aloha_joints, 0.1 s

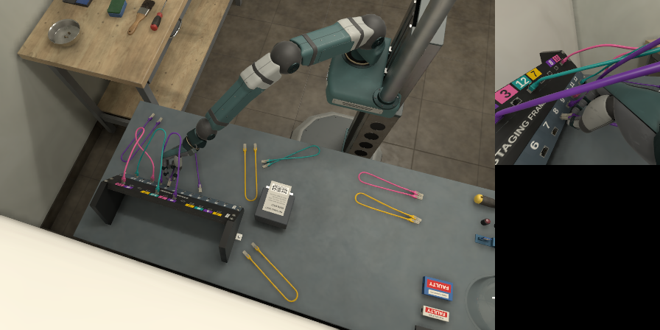R joints -46 71 56 -2 65, 611 623 916, -4 74 -67, 100 -1 -6, 1, tips 14 36 125, 16 59 126, 6 45 63. Torso joints 674. Base. Camera 148 935 2090, 16 -34 -93, -95 -30 -5
[-0.802, 1.240, 0.970, -0.031, 1.126, 0.01, 0.014, 0.036, 0.125, 0.016, 0.059, 0.126, 0.006, 0.045, 0.063, 0.674, 0.000, 0.000, 0.000]

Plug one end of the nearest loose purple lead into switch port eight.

[-0.803, 1.244, 0.961, -0.023, 1.129, 0.00, 0.015, 0.045, 0.122, 0.017, 0.050, 0.123, 0.006, 0.045, 0.063, 0.674, 0.000, 0.000, 0.000]
